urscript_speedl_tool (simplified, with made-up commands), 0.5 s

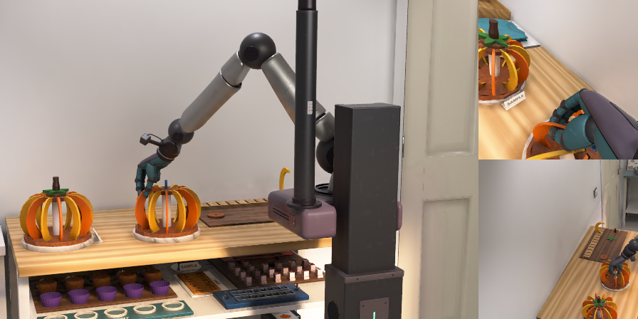R -286 494 2331, -17 98 -9, -63 -4 77, 3, tips 15 37 124, 23 56 125, 6 55 125, -10 41 62, -21 40 56. Base. Camera 637, 0 17 99, 100 0 0

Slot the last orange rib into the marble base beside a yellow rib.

speedl(in_tool([-0.010, 0.000, 0.014, 0.01, 0.05, 0.04]), a=5)
rq_move(255)
set_thumb([-0.001, -0.004, 0.002])
set_index([0.000, 0.000, 0.000])
set_middle([0.000, 0.000, 0.000])
set_ring([0.000, 0.000, 0.000])
set_little([0.000, 0.000, 0.000])
set_base([0.000, 0.000, 0.000])
